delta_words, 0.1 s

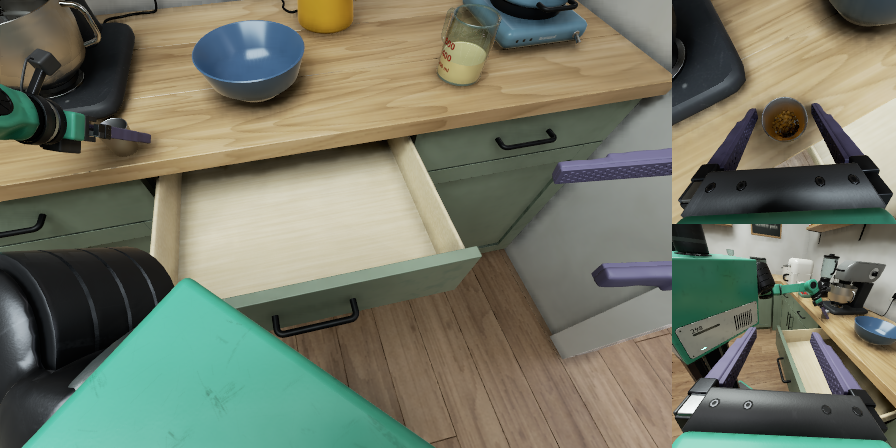R 193 206 136, -98 18 4, 4 0 100, 80. L -400 428 471, 13 75 64, 98 0 -20, 80. Camera 1363, 0 84 54, 100 0 0

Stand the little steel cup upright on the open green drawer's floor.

R right 0 tipaway 0 L right 1 down 2 away 1 tipaway 0
